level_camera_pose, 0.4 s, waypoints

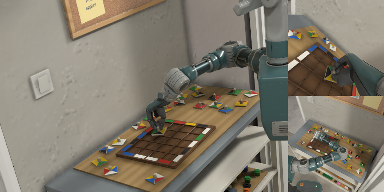R -68 774 1599, 0 100 -1, -85 0 52, 4, tips 15 37 124, 24 58 126, 6 54 125, -10 42 58, -21 41 52. Base. Camera 1691, -6 37 93, 99 16 0
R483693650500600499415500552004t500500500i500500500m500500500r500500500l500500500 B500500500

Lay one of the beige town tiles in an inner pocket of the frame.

R491698664500600500424501565000t502507498i499495498m500499499r499500500 B499500500
